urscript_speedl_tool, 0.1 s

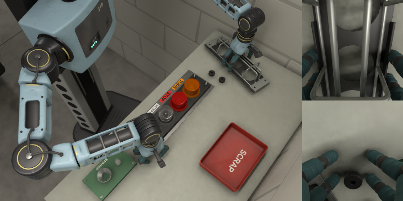R -45 911 305, 0 100 0, -89 0 -46, 36, tips 19 -26 131, 19 26 131, -19 26 131, -19 -26 131. L 309 896 696, -1 100 0, -84 -1 -54, 86, tips 19 51 132, 19 -51 132, -19 -51 133, -19 51 132. Base. Camera 927, -5 87 50, 100 5 0

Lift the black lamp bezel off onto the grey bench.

speedl(in_tool([0.000, 0.000, 0.000, 0.00, 0.00, 0.00]), a=5) # right
rq_move(172) # right
set_thumb([0.000, 0.000, 0.000]) # right
set_index([0.000, 0.000, 0.000]) # right
set_middle([0.000, 0.000, 0.000]) # right
set_ring([0.000, 0.000, 0.000]) # right
speedl(in_tool([-0.005, -0.001, 0.026, 0.00, 0.00, 0.00]), a=5) # left
rq_move(93) # left
set_thumb([0.000, 0.000, 0.000]) # left
set_index([0.000, 0.000, 0.000]) # left
set_middle([0.000, 0.000, 0.000]) # left
set_ring([0.000, 0.000, 0.000]) # left
set_base([0.000, 0.000, 0.00])
